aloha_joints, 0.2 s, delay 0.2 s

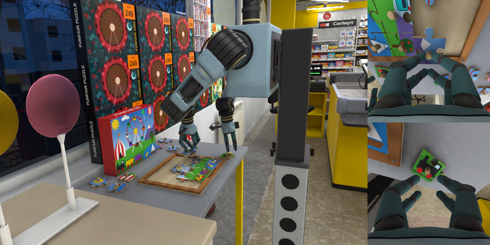R joints 59 67 -120 132 -136 65 -30, 191 -239 54, -13 -5 -99, 34 -94 0, 32, tips 19 -24 131, 19 24 131, -19 24 131, -19 -24 131. L joints 47 -6 -84 69 -132 76 75, 368 -136 67, 0 -14 -99, 100 0 0, 6, tips 18 11 131, 19 -11 131, -19 -8 130, -19 4 129. Torso joints 792. Base. Camera -156 1012 518, 42 -87 -25, -90 -42 -5
[0.814, -0.098, -1.460, 1.209, -2.299, 1.327, 1.302, 0.06, 0.018, 0.011, 0.131, 0.019, -0.011, 0.131, -0.019, -0.008, 0.130, -0.019, 0.004, 0.129, 1.033, 1.166, -2.093, 2.304, -2.377, 1.129, -0.516, 0.28, 0.019, -0.024, 0.131, 0.019, 0.024, 0.131, -0.019, 0.024, 0.131, -0.019, -0.024, 0.131, 0.792, 0.000, 0.000, 0.000]

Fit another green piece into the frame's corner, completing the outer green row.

[0.815, -0.100, -1.460, 1.204, -2.299, 1.325, 1.299, 0.00, 0.018, 0.003, 0.128, 0.019, 0.003, 0.125, -0.019, 0.001, 0.126, -0.019, -0.005, 0.125, 1.032, 1.159, -2.091, 2.306, -2.378, 1.134, -0.509, 0.28, 0.019, -0.024, 0.132, 0.019, 0.024, 0.131, -0.019, 0.023, 0.131, -0.019, -0.024, 0.131, 0.792, 0.000, 0.000, 0.000]
